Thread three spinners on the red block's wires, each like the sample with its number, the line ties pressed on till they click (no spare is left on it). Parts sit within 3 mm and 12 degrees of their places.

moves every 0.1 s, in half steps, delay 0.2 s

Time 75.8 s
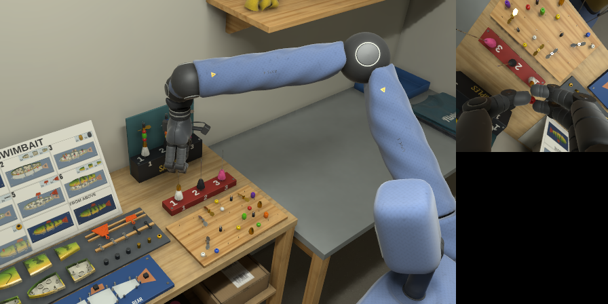C536 R475726534500600500481500402000t500487659i515506658m485512661e586623513

R500500496
R501504494
R503506495
R502506496
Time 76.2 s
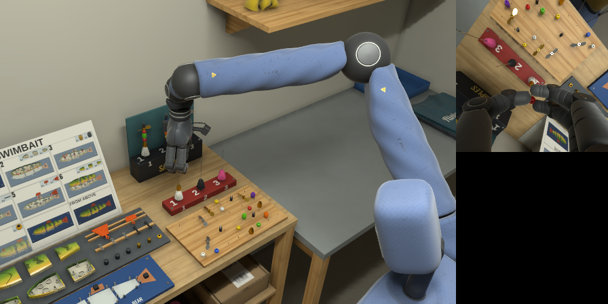C536 R475726534500600500481500402000t500487659i515506658m485512661e587623513

R499506497
R499508497
R499508497
hold
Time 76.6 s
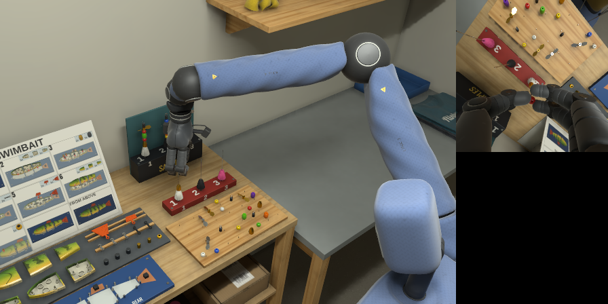C536 R475728534500600500481500402000t500487659i515506658m485512661e587624514

hold
hold
R500508496
R499522497e491510504
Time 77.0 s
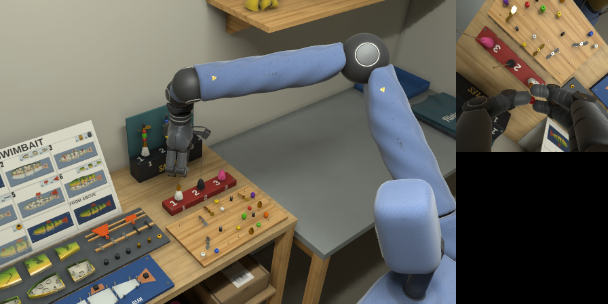C536 R475729534500600500481500402000t500487659i515506658m485512661e587624515

R499542497e488518514
R500556496
R501552498
R501540498t500503498m500496497
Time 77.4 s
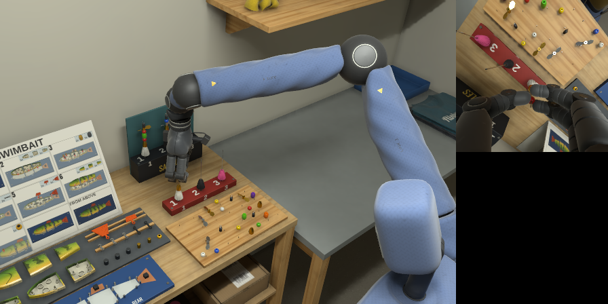C536 R475735534500600500481500402000t500486659i515506658m485511661e586626516

R500518496t500501499m500498499
R500504496t500499500i500501500m500501500
Rt500497500i500502500m500502500
Rt500497500i500504500m500503500
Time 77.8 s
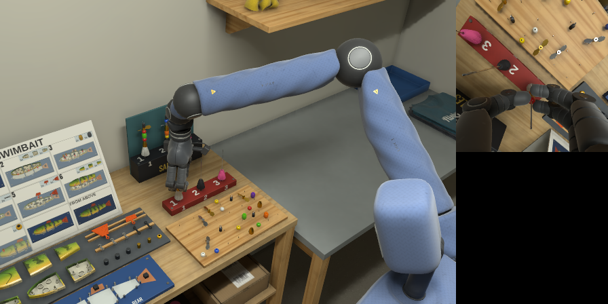C536 R475743534500600500481500402001t500486659i515506658m485512660e585630520

Rt500496500i500505500m500504500
Rt500493500i500511501m500508500
Rt500495500m500506500
Ri500508502
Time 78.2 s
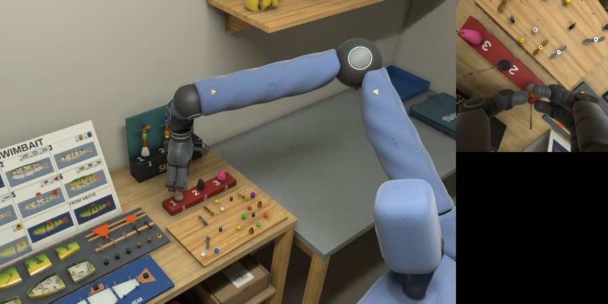C536 R475743534500600500481500402009t500482659i515510658m485516661e585630520

Ri500504501
hold
hold
hold
R499486497
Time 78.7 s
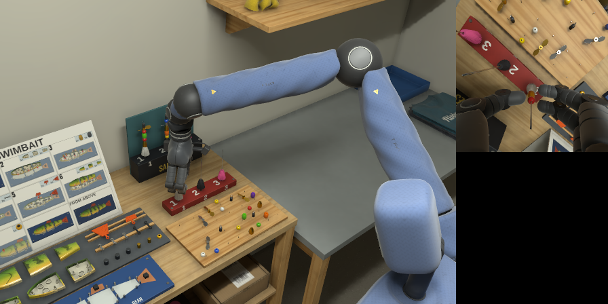C536 R475743534500600500481500402020t500478659i515520660m485521661e585630520

R500472496
R504452496
R512440495t500502499m500499499
R532452489t500504499i500498500m500497499
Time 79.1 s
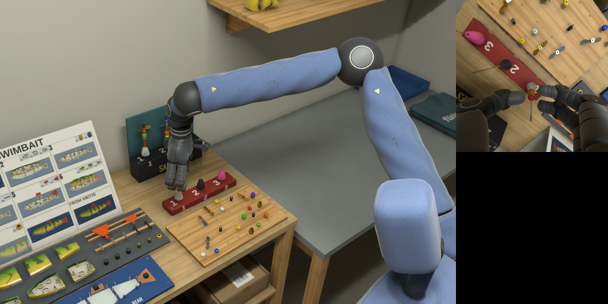C536 R475739534500600500481500402020t500478659i515520660m485521661e586629520

R555478480501500498500t500501500i500500501m500499500e547478501
R572510469501496498500t500502499i500499499m500499499e558486518
R576534455500492500500t500500501i500499500m500499500e561498530
R575550448498486499500e556506535
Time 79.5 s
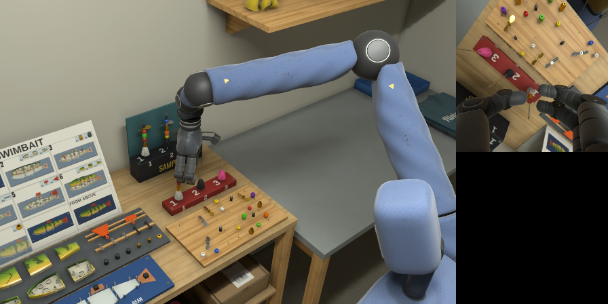C536 R484732531500600501481501402017t500480658i515519660m485519660e593623518

R574554445498480499500e551508532
R572554446500478500500
R572554445500476500500
R572552446498476499500
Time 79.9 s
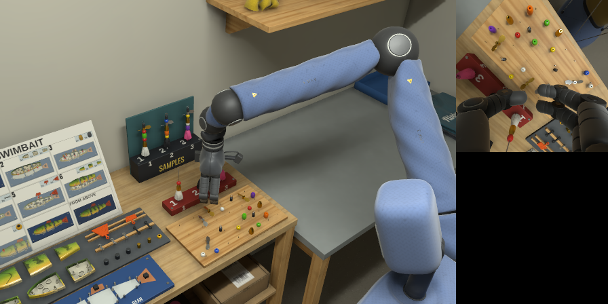C536 R500743521499600501493501400016t500480659i515518660m485518660e607623524

R567548451499476497500m500501500e530508520
R550536462499480497500e521504511
R530522475498486499500e513504509
R515510487e507506508
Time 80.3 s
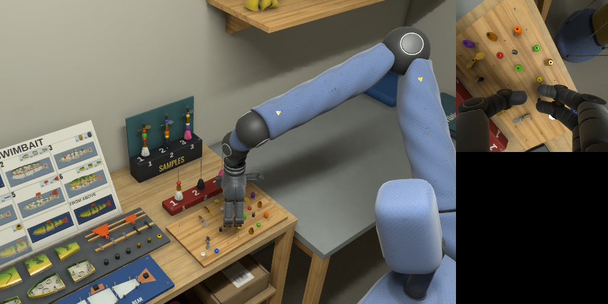C536 R515754510500600501511501401016t500480659i515518660m485518660e616624529

hold
hold
hold
R499504497
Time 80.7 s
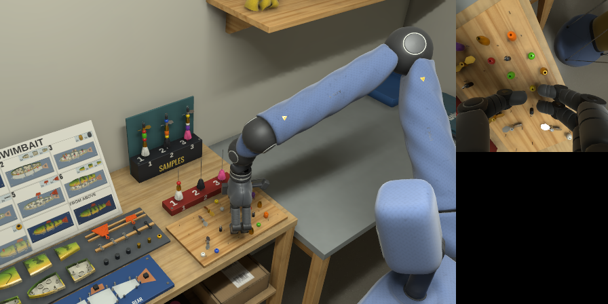C536 R518756508500600500515500401016t500480659i515518660m485519660e618624530

R498514495
R498522495
R499524497
R499518497
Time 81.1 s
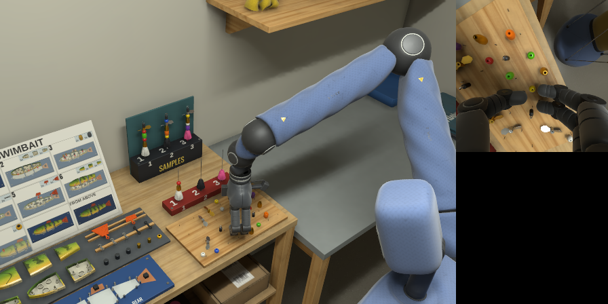C536 R517759508500600500515500401016t500480659i515518660m485519660e617625530

R499510497
R499504497
hold
Rt500504500i500496500m500496500
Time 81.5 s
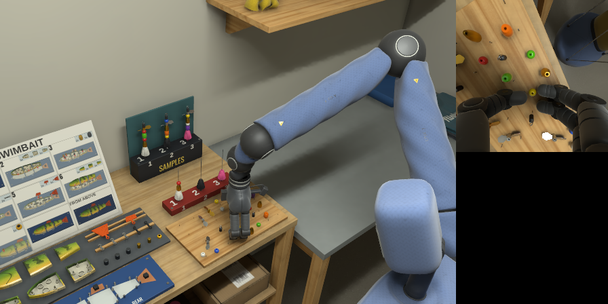C536 R517762508500600500515500401016t500480659i515518660m485519660e615628532

Rt500505500i500495500m500495500
Ri500495500
Rt500503500i500495500m500495500
Rt500500501i500499500m500495500
Rt500498500i500501500
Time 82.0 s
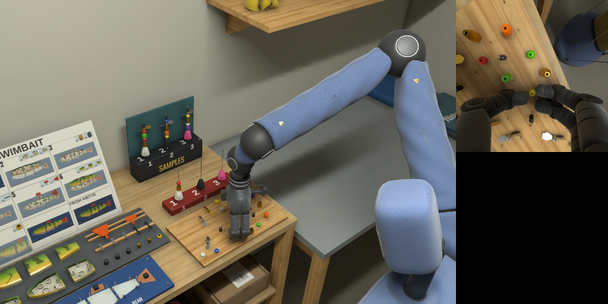C536 R517762508500600500515500401007t500485658i515514660m485515660e615628532

Rm500495500
Rt500500499i500499500m500501500
Rt500503499i500498499m500500499
Rt500505499i500496499m500499499
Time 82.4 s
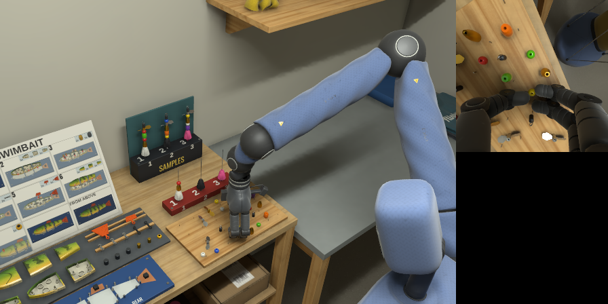C536 R517762508500600500515500401005t500484658i515514660m485510660e615628532

Rt500505499
Ri500496499
Ri500495498m500498499
Rt500503498
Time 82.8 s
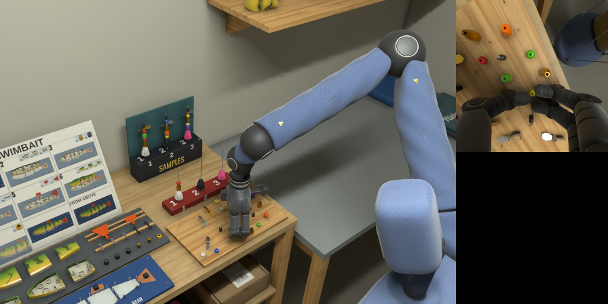C536 R517762508500600500515500401002t500487658i515513659m485509659e615628532

hold
Rm500499500
R499496497
R499490497
R499486497
R498480499
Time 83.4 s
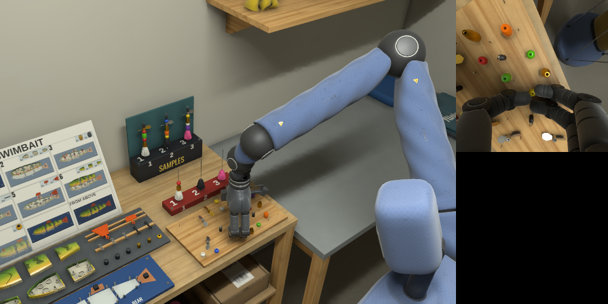C536 R517762508500600500515500401001t500487658i515513659m485507658e615628532

R492462507e507484486
R484442519
R471434537
R458434553
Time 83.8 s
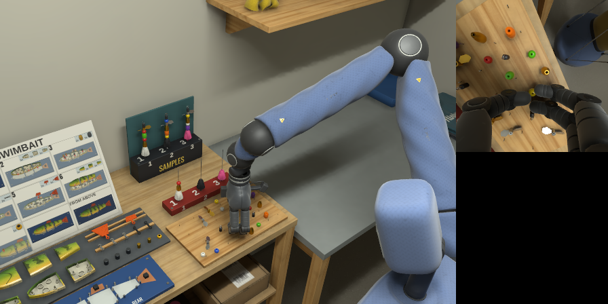C536 R517758509500600500515500401000t500487658i515513659m485507658e616626530

R452436561e479484474
R450436560e472482470
R453436559e470486471
R453436559
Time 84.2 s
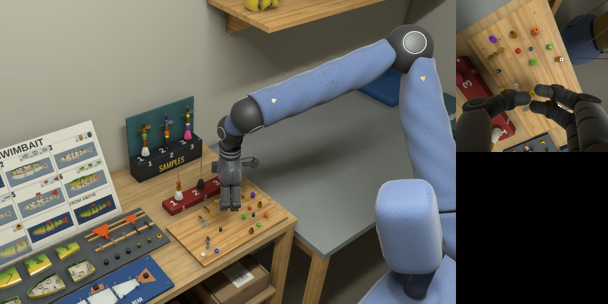C536 R509744520500600500515500401000t500487658i515513659m485507658e616621525

R451438563
R449442562
R448458564503498499500
R450474560
